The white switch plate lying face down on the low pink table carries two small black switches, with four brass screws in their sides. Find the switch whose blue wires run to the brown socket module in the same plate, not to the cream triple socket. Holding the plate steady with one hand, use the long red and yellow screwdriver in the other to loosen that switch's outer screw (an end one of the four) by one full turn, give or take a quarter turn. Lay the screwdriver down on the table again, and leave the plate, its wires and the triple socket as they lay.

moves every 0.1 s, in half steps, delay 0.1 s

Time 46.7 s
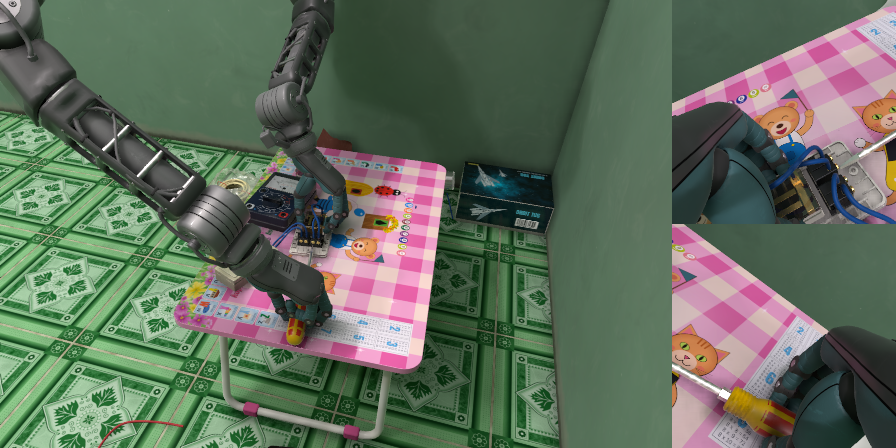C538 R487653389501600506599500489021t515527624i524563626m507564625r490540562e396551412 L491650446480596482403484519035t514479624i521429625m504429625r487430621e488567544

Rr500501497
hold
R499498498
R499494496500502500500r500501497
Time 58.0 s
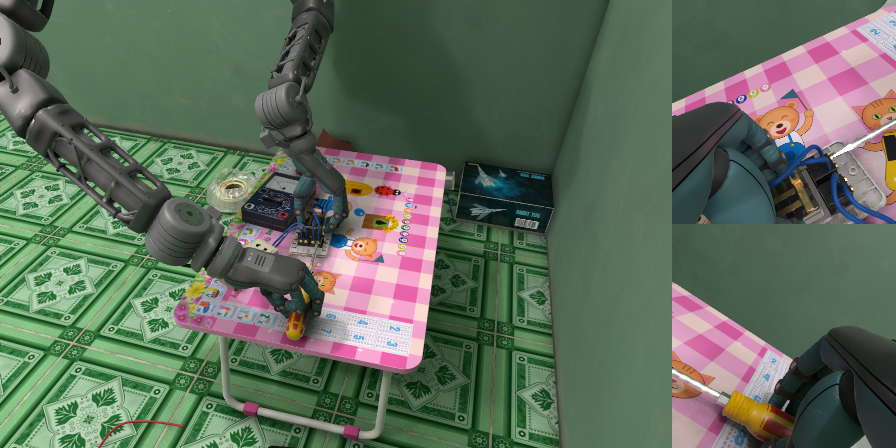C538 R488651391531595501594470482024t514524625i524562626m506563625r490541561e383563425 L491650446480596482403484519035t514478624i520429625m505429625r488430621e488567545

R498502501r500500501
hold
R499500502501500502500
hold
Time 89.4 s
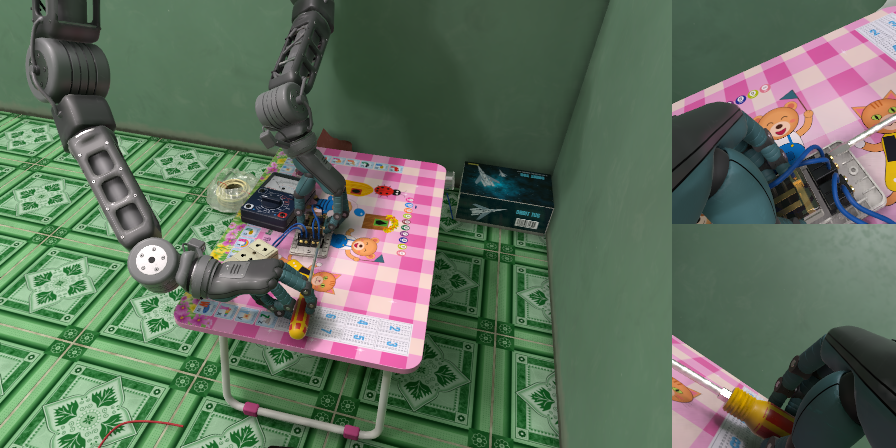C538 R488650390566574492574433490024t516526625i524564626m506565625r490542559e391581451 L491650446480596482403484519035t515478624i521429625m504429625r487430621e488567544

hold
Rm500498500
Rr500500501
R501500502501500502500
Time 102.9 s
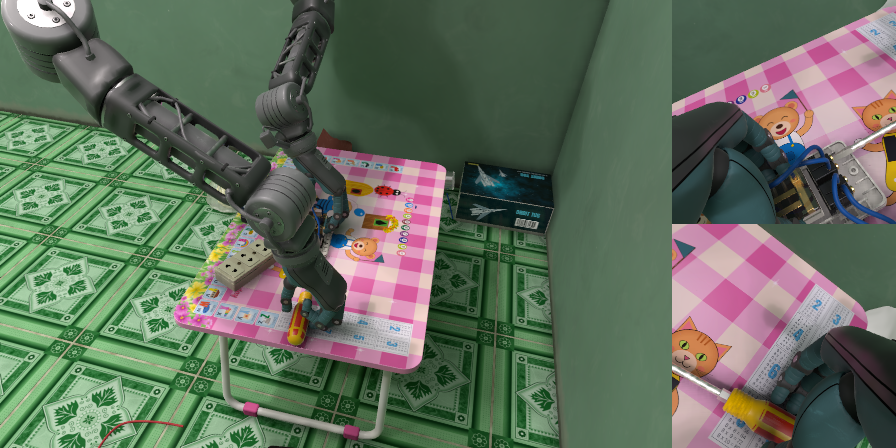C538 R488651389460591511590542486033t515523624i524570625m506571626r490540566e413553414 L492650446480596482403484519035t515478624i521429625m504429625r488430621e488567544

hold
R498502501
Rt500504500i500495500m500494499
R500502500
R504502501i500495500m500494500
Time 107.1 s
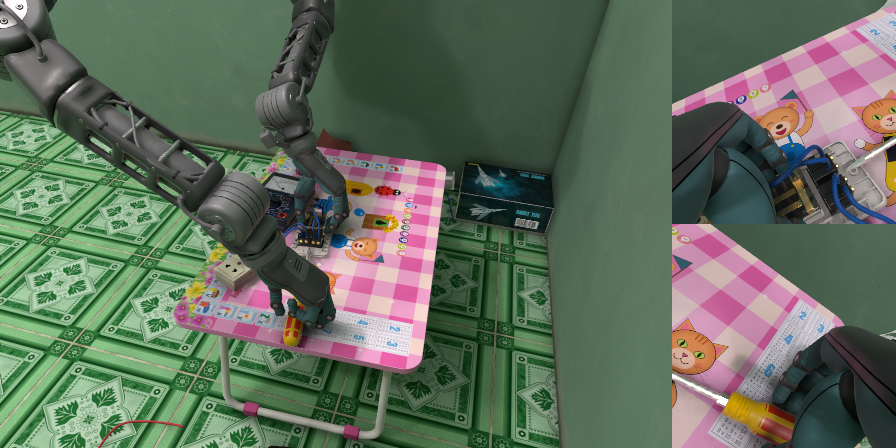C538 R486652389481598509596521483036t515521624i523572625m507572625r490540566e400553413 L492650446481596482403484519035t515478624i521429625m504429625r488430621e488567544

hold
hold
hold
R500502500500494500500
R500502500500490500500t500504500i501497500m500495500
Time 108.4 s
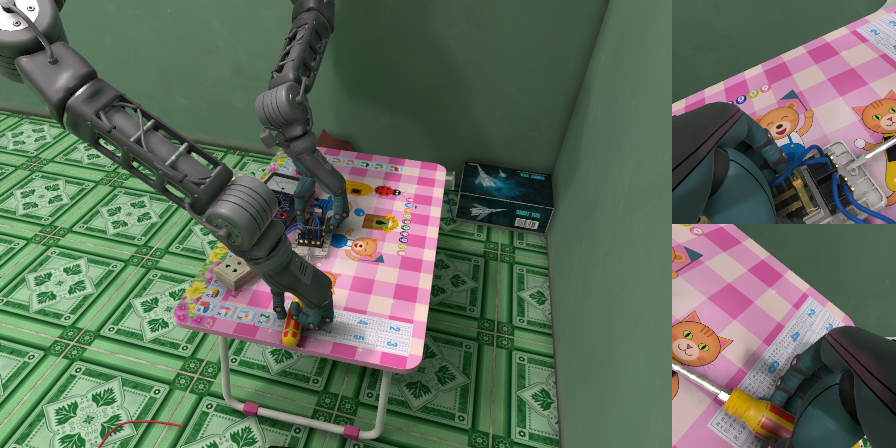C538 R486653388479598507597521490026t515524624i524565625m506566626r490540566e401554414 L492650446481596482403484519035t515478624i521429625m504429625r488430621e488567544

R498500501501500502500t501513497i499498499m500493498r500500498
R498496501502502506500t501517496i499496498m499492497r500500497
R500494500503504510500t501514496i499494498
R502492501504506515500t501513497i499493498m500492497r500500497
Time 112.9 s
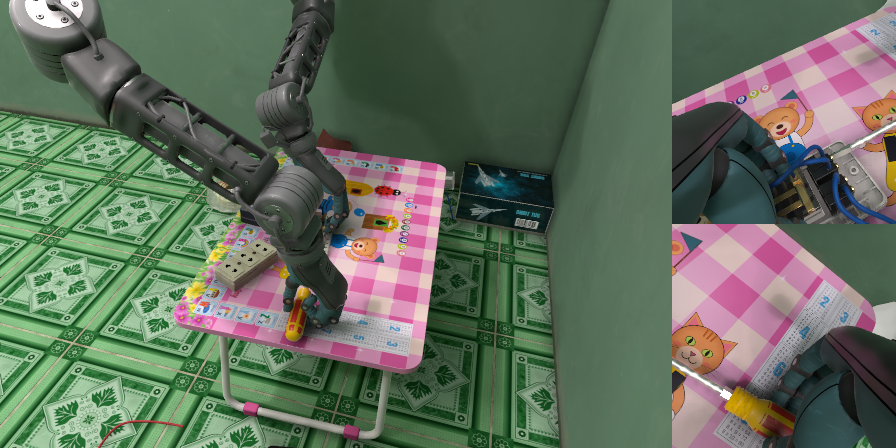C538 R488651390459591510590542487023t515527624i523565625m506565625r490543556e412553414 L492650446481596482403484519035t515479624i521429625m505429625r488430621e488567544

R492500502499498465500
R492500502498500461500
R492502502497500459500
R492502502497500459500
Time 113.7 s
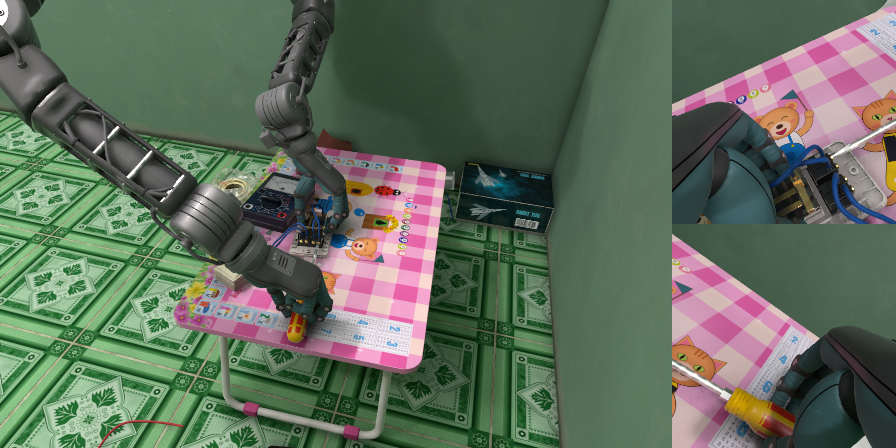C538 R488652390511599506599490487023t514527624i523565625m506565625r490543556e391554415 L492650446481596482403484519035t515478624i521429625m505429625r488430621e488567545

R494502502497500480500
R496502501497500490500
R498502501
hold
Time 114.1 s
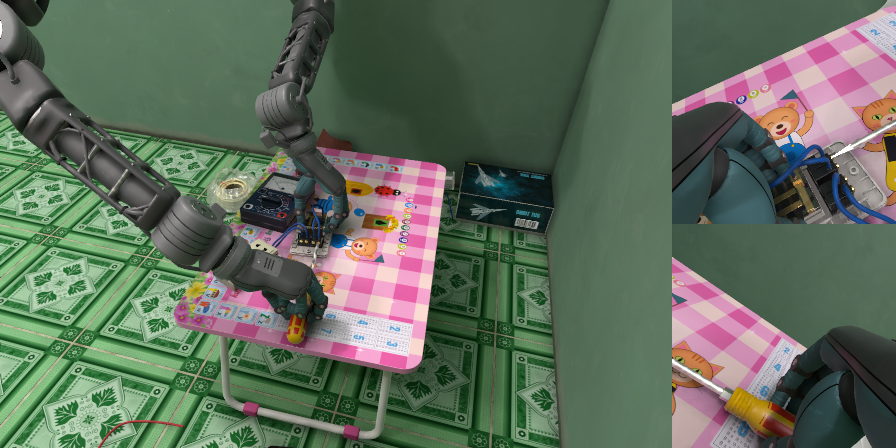C538 R487652390523597504597478487023t514527624i523565625m506565625r490543556e386561422 L492650446481596482403484519035t515478624i521429625m505429625r488430621e488567544

hold
Rt501506499i500497500m500496499
Rt501500500i500500501m500499500
Rt500498500i500502500m500502500
Rt499496500i500504500m500504500 Lt502463486i499520494m500508498
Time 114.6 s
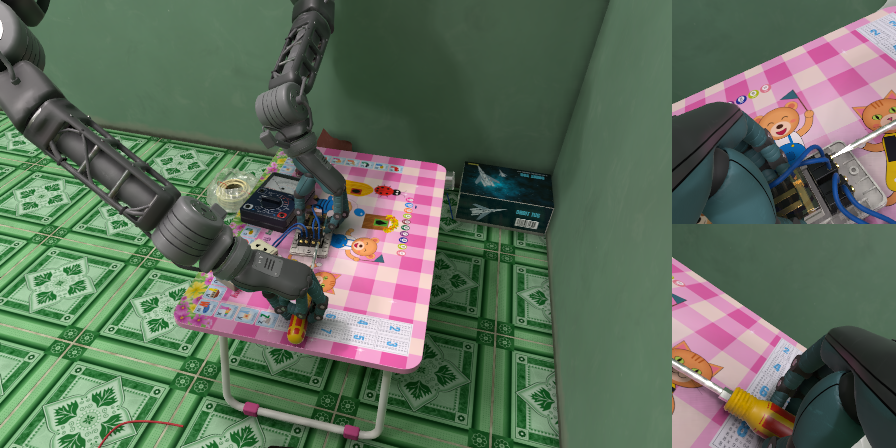C538 R487652390523597504597478487025t515526625i523565626m506565626r490543556e386561422 L492650446481596482403484519035t515478624i521429625m505429625r488430621e488567544

Ri500503499
Rt500498500m500503500r500499501
Ri500501500r500499503
Rt501500500r500499505
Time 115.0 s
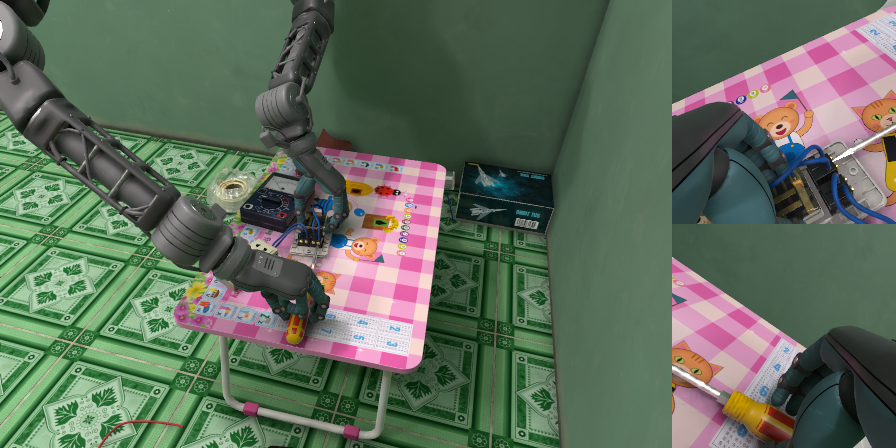C538 R487652390523597504597478487031t514523624i523568625m506569626r490542557e386561422 L492650446481596482403484519035t515478624i520429625m504429625r488430621e488567544

R498500501r500498506
Ri500501500r500499505
R501500502502500506500t500501500r500499504
R503500503502500516500r500500503
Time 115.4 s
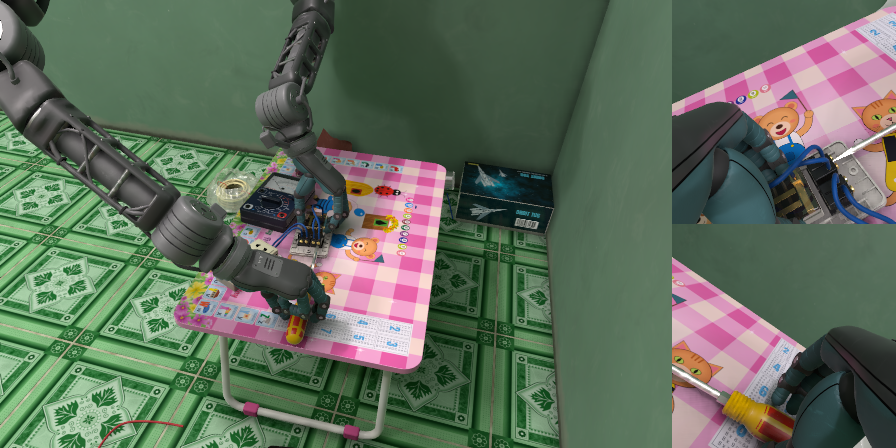C538 R487652390523597504597478487032t515523624i523569625m506570626r490540563e386561422 L492650446481596482403484519035t515478624i520429625m504429625r488430621e488567544

R506498500503500526500
R506500498503500534500
R504500499505500540500e555462466
R504502499506502544500
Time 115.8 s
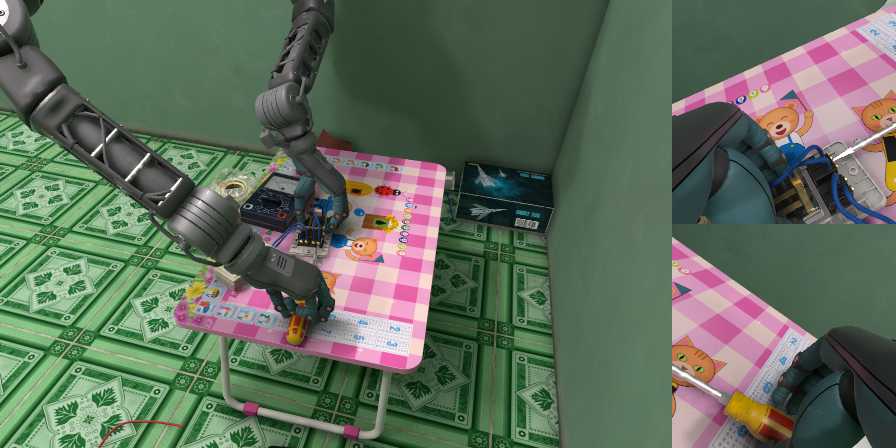C538 R488652390506600506599495487032t515523624i523570625m506570626r490540566e392553414 L492650446481596482403484519035t515478624i520429625m504429625r488430621e488567544

R505502496504504543500
R504502501503502534500
R502500501502500522500
hold
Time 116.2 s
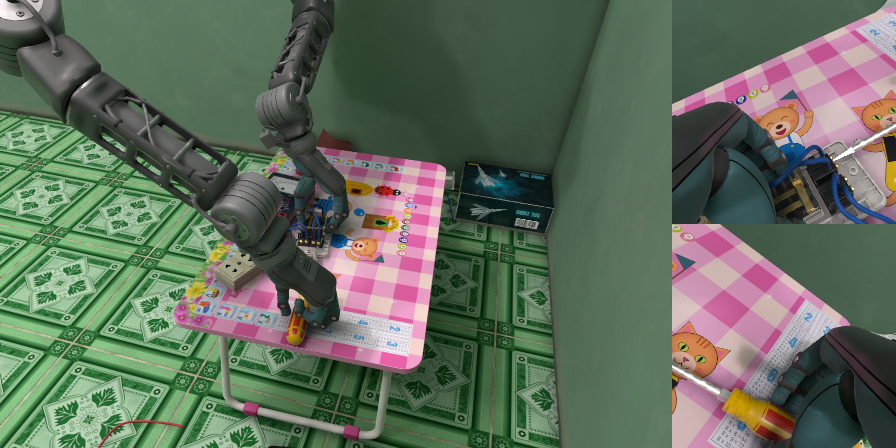C538 R488652390478597509596523486032t515524624i523570625m506570626r490540566e404551412 L492650446481596482403484519035t515478624i520429625m504429625r488430621e488567544

hold
hold
hold
R499502502
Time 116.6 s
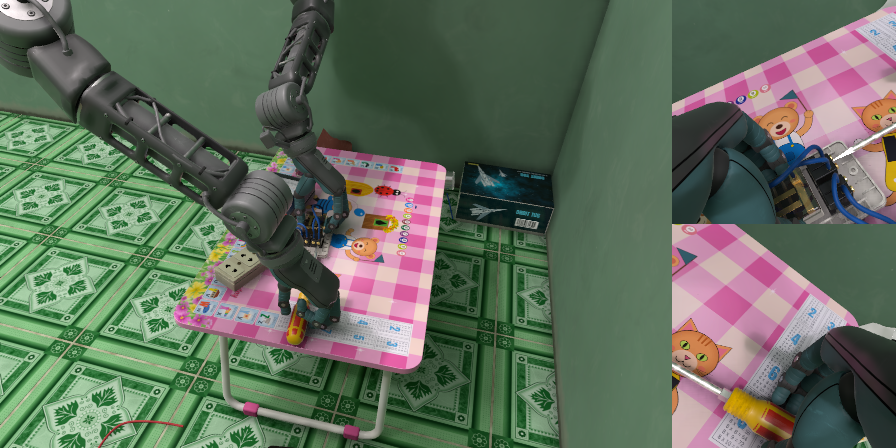C538 R488652390474596509595527486032t515524624i523570625m506570626r490540566e406551412 L492650446481596482403484519035t515478624i520429625m504429625r488430621e488567544

hold
R499504504
R499502502
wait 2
R498502499
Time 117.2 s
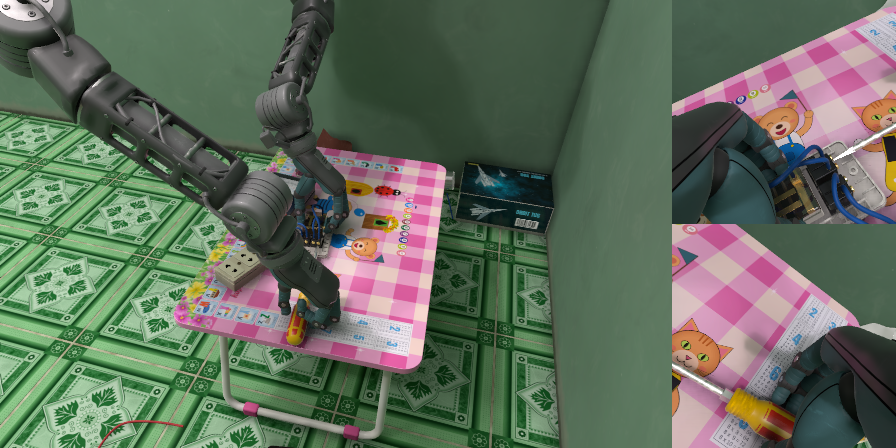C538 R488652390474596509595527486031t515524624i523570625m506570625r490540566e406551412 L492650446481596482403484519035t515478624i520429625m504429625r488430621e488567544

R497502497499500498500t500505500i500496500m500495500
hold
Rt500505500i500496500m500495500
R500500500t500500499i500496500m500500499
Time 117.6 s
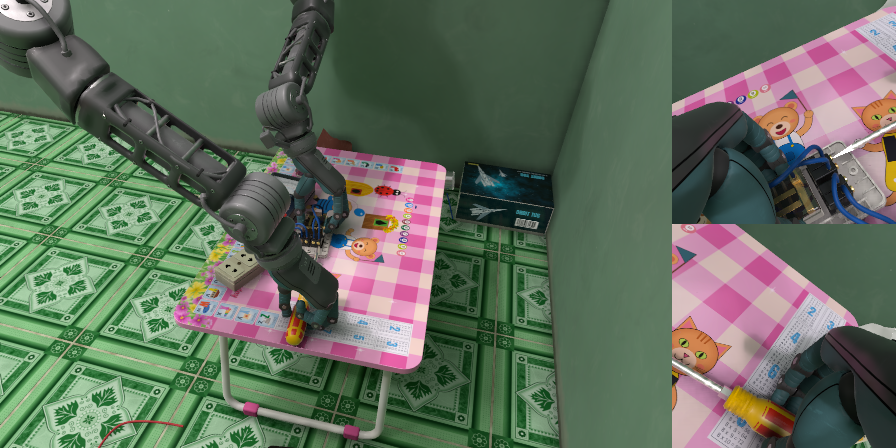C538 R488652389474596509595527486025t515526625i523567625m506566626r490540566e406551412 L492650446481596482403484519035t515478624i520429625m504429625r488430621e488567544

Rt500501499i501500500m500498499
Rt500507498i500498499m500496498
Rt501514497i499497499m500494498r500500497
Rt501517496i499494498m500492497
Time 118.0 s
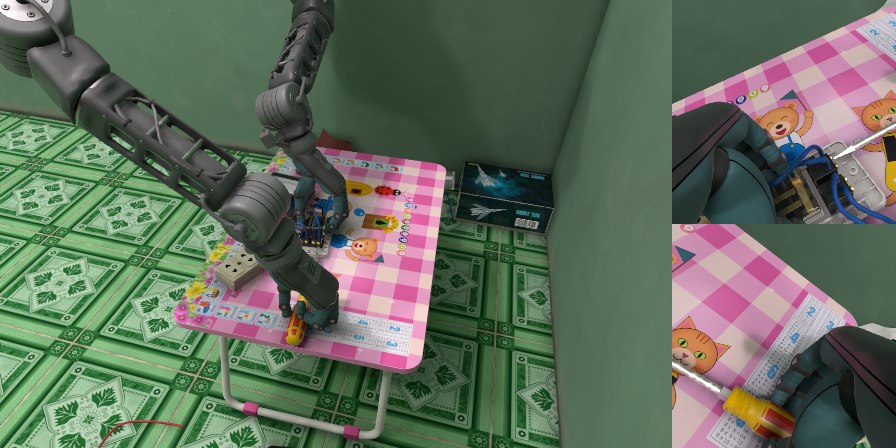C538 R488652389474596509595527486024t515527624i524566625m506566625r490540566e406551412 L492650446481596482403484519035t515478624i520429625m504429625r488430621e488567544

Rr500500497
Rt501514496i499493498r500500497
hold
Rr500500497
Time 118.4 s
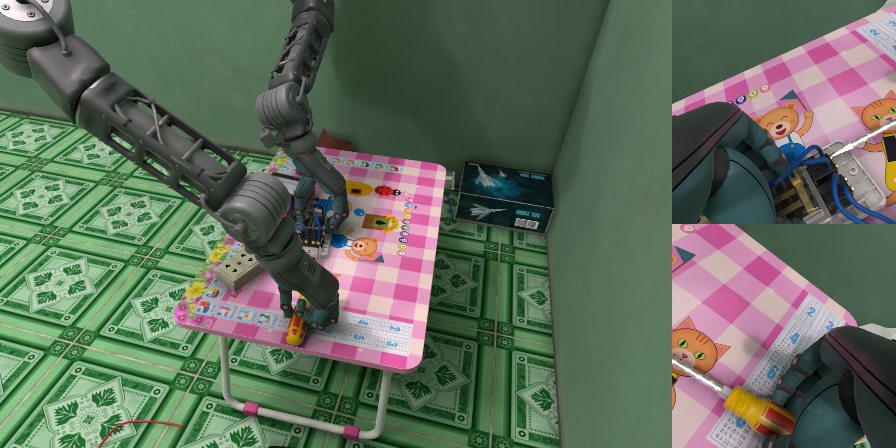C538 R488652389475596509595527486023t515528624i523566625m507566625r490541561e406551412 L492650446481596482403484519035t515478624i520429625m504429625r488430621e488567544

hold
Rr500501497
R498498501501500504500
R498494499502500508500
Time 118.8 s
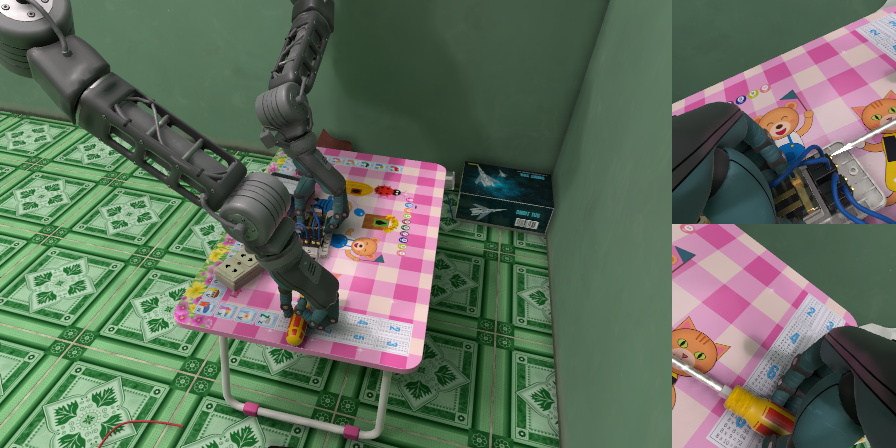C538 R488652389474596509595527486023t515528624i523566625m507566625r490541558e406551412 L492650446481596482403484519035t515478624i520429625m504429625r488430621e488567544

R499492498502500514500r500501498
R500494500503498518500
R501496504503498518500
R499498504502500514500
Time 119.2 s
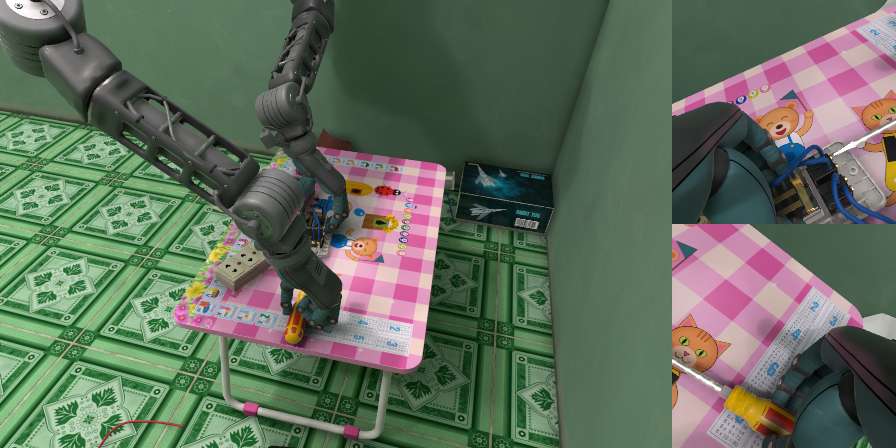C538 R487651389464593510592537487023t515528624i523566625m507566625r490542556e409551412 L492650446481596482403484519035t515478624i520429625m504429625r488430621e488567544

R499500502500500508500
hold
hold
R502500501500498500500
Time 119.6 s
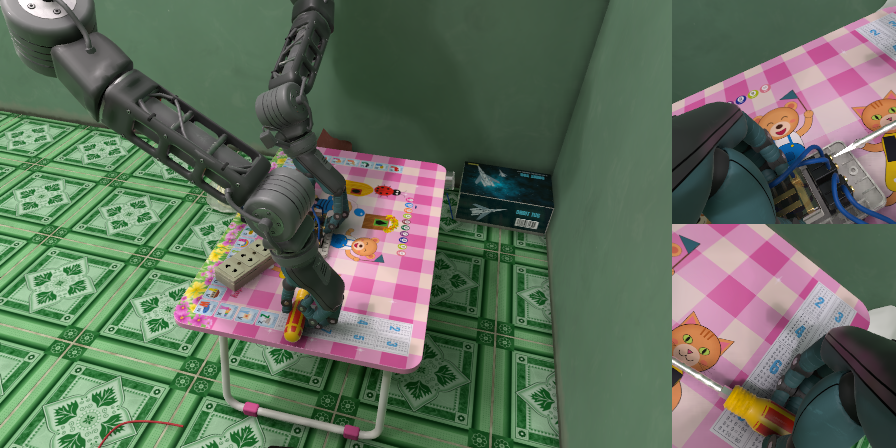C538 R487651389460591511590541488023t515528624i523566625m507566625r490542556e413551413 L492650446481596482403484519035t515478624i520429625m504429625r488430621e488567544

R504502501501496502500
R507502502502496501500
R507502502502496501500
R506500500501496502500
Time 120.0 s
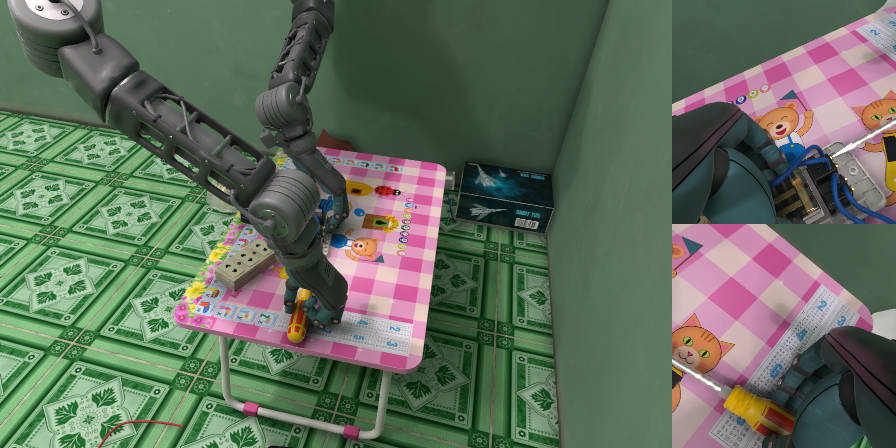C538 R489651389459590510590542491023t515528624i523566625m507566625r490542556e415551413 L492650446481596482403484519035t515478624i520429625m504429625r488430621e488567544

R506500500501496502500
hold
hold
hold
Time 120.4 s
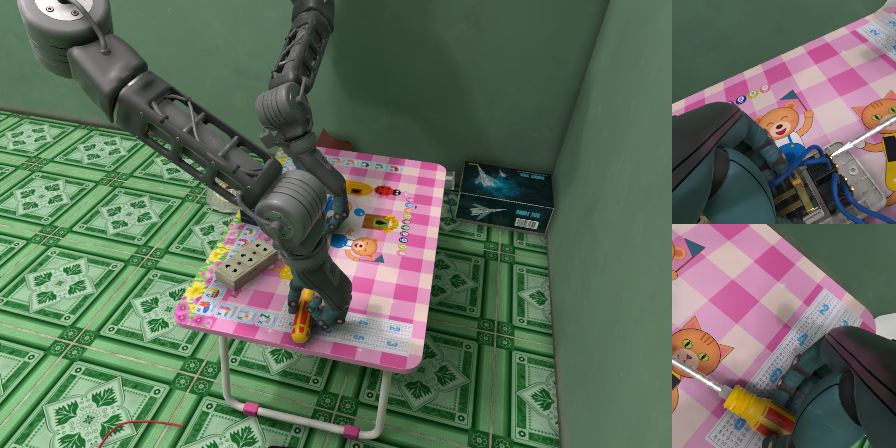C538 R490651389458590510590543492023t515528624i523566625m507566625r490542556e417551414 L492650446481596482403484519035t515478624i520429625m504429625r488430621e488567544

hold
hold
R498500499
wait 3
R499500502
hold
hold
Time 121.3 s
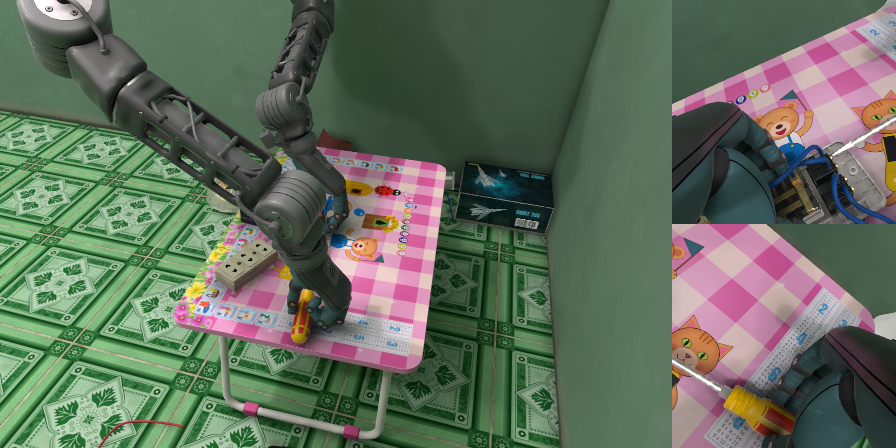C538 R489651389458590510590543492023t515528624i523566625m507566625r490542556e417551414 L492650446481596482403484519035t515478624i520429625m504429625r488430621e488567544

R499500502
hold
R499502502
hold
R499500502
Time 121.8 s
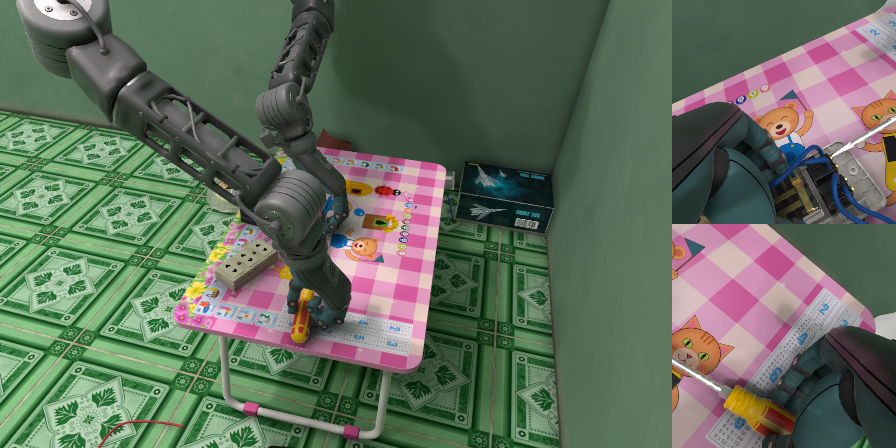C538 R489651389458590510590543492023t515528624i523566625m507566625r490542556e417551414 L492650446481596482403484519035t515478624i520429625m504429625r488430621e488567544

hold
hold
hold
R499500502
R499500504
hold
R499502504
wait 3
R499500502499500498500
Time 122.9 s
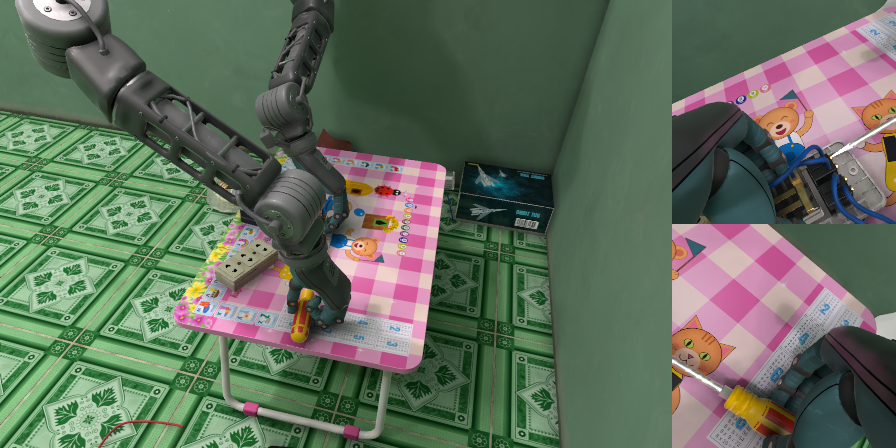C538 R489651389458590510590543492023t515528624i523566625m507566625r490542556e416551414 L492650446481596482403484519035t515478624i520429625m504429625r488430621e488567544

R499500502499500496500
hold
R499500502
hold
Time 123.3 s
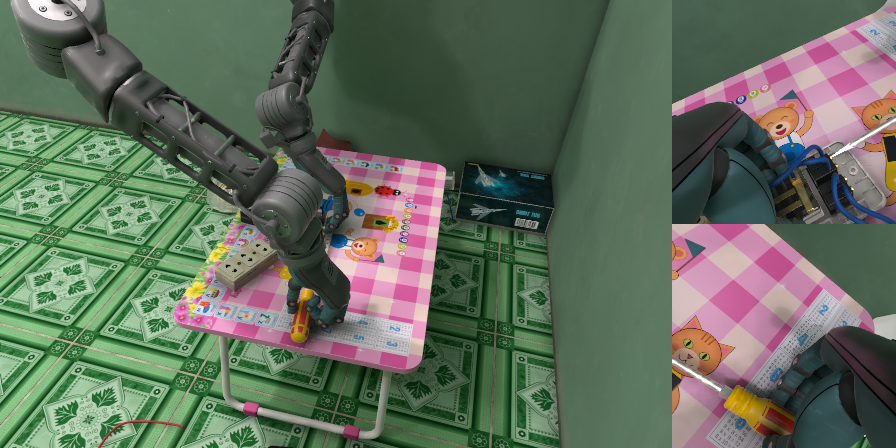C538 R489651389459591509591542492023t515528624i523566625m507566625r490542556e415551414 L492650446481596482403484519035t515478624i520429625m504429625r488430621e488567544

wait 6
R499502504
hold
hold
hold
R499500502
hold
hold
hold
hold
hold
R500500500
R499500498
hold
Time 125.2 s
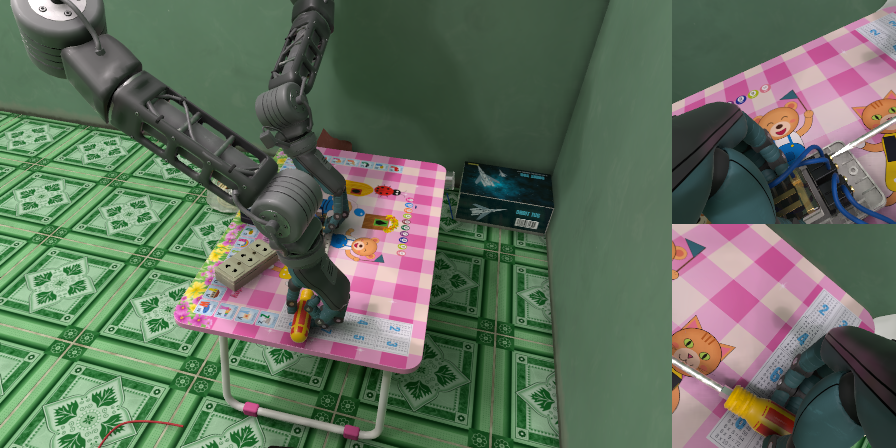C538 R489651389459591509591542492023t515528624i523566625m507566625r490542556e415551414 L492650446481596482403484519035t515478624i520429625m504429625r488430621e488567544

hold
hold
R499500502
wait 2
R499500502
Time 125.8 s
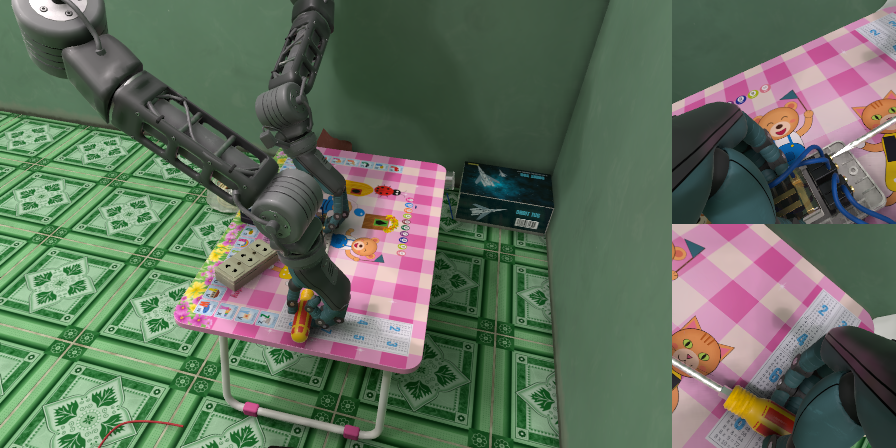C538 R489651389459591509591542492023t515528624i523566625m507566625r490542556e415551414 L492650446481596482403484519035t515478624i520429625m504429625r488430621e488567544

hold
hold
hold
Lt502463486i501520495m500508498
hold
hold
R500500500
R499500498
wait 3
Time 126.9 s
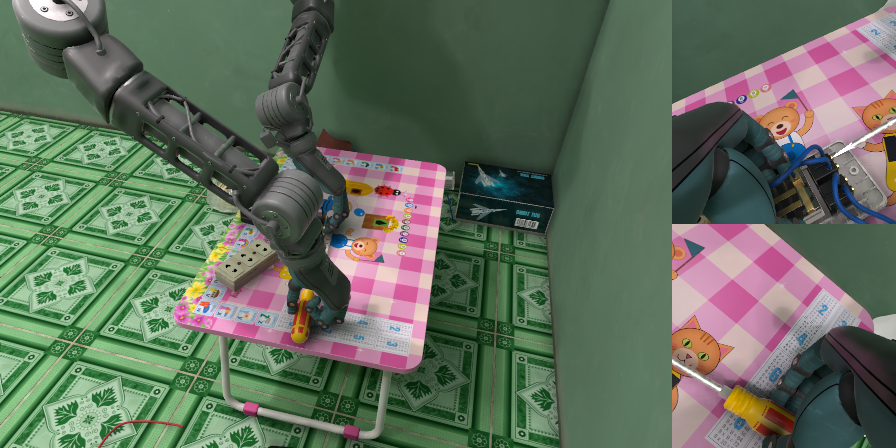C538 R489651389459591509591542492023t515528624i523566625m507566625r490542556e416551414 L492650446481596482403484519035t515478624i522429625m504429625r488430621e488567544

R499500502
hold
R499500502
R499500502
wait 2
R498500501
R499500498
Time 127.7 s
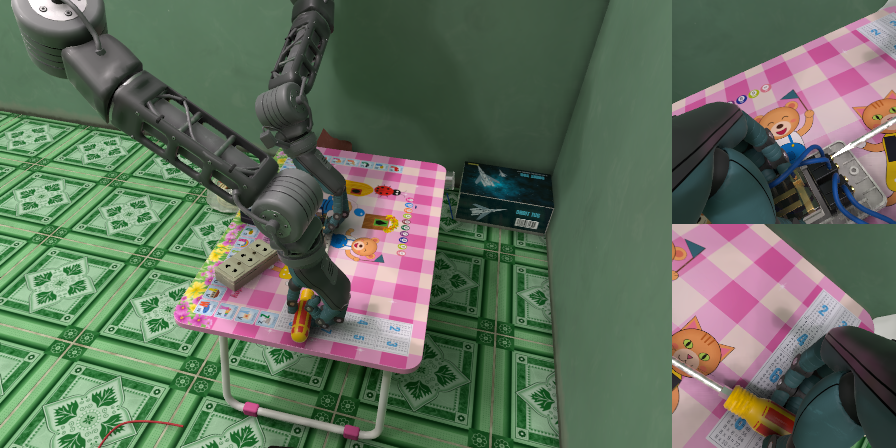C538 R489651389459591509591542492023t515528624i523566625m507566625r490542556e415551414 L492650446481596482403484519035t515478624i522429625m504429625r488430621e488567544

hold
R500500500
hold
R499500502t502513497i500493498m499492498r500501500
hold
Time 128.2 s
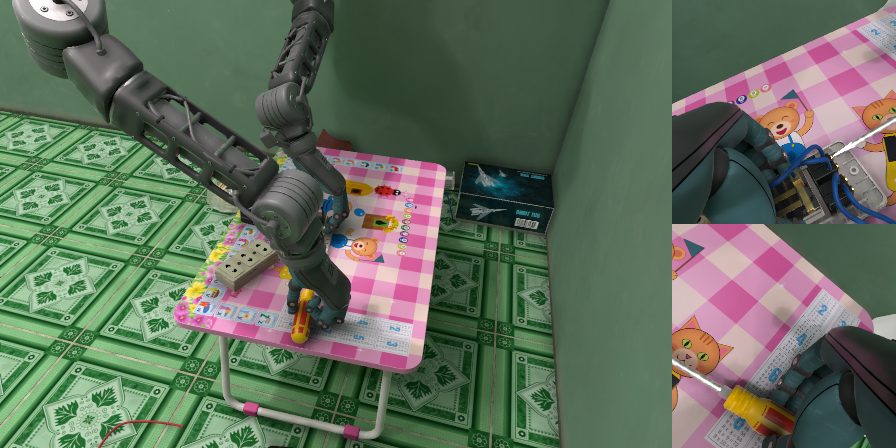C538 R490651389459591509591542492023t515528624i523566625m507566625r490542556e416551414 L492650446481596482403484519035t515478624i522429625m504429625r488430621e488567544

R497500503
hold
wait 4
R500502500
hold
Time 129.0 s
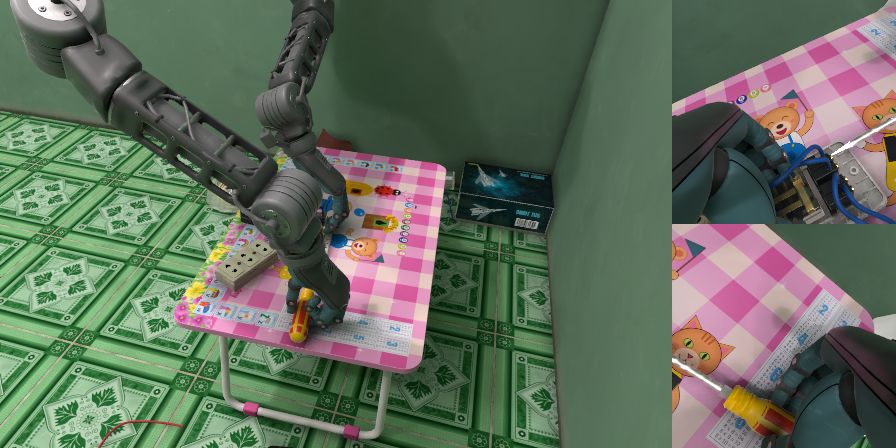C538 R489651389459591509591542492023t516528624i524565625m506565626r490543556e415551414 L492650446481596482403484519035t515478624i522429625m504429625r488430621e488567544

R500500500
hold
hold
Rt500514497m500494498 Lt503463486i498520494
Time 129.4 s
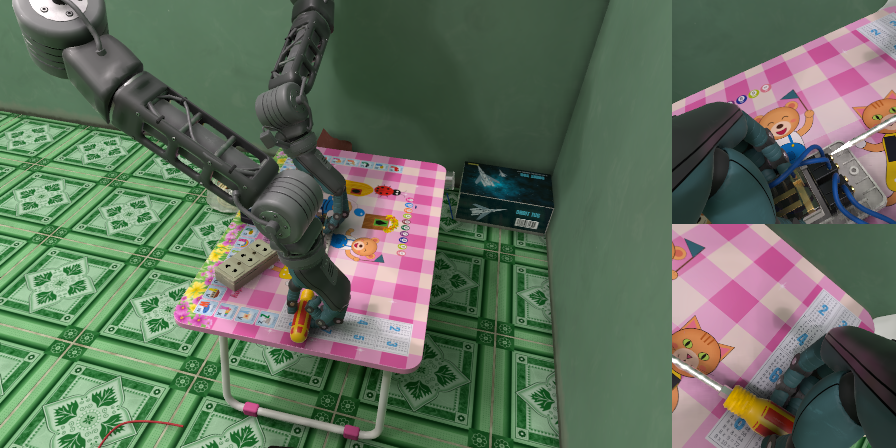C538 R489651389459591509591542492023t516528624i524565625m506565626r490543556e416552414 L492650446481596482403484519035t515478624i522429625m504429625r488430621e488567544

hold
R498498499
hold
hold
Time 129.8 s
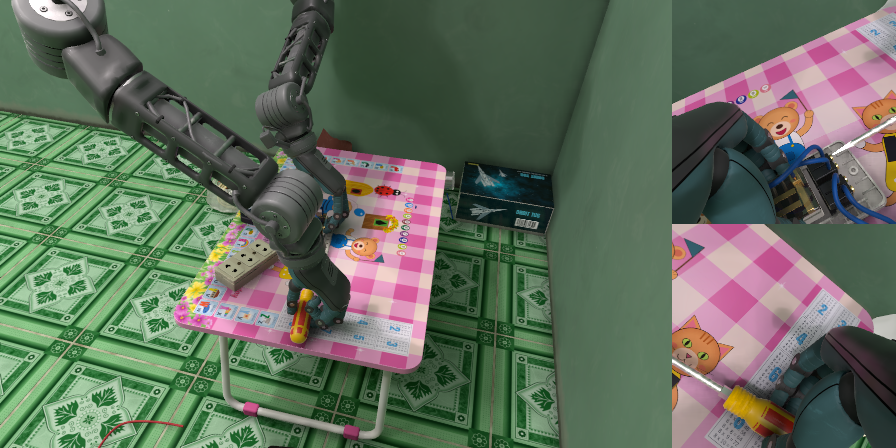C538 R489651389459591509591542492023t515528625i524565625m506565626r490543556e415551414 L492650446481596482403484519035t515478624i521429625m504429625r488430621e488567544

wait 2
R498502501
hold
R499502502
R499502502
hold
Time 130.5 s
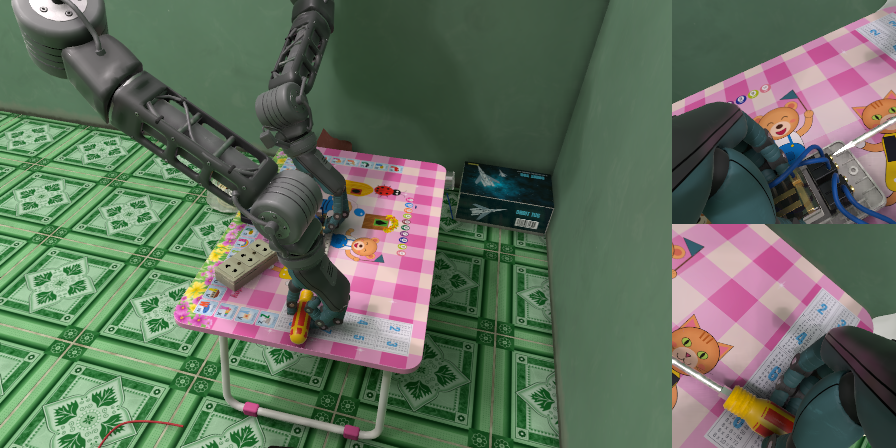C538 R489651389459591509591542492023t515528625i524565625m506565626r490543556e415552414 L492650446481596482403484519035t515478624i521429625m504429625r488430621e488567544

hold
hold
hold
R499500502
R497502503
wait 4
R500498500
hold
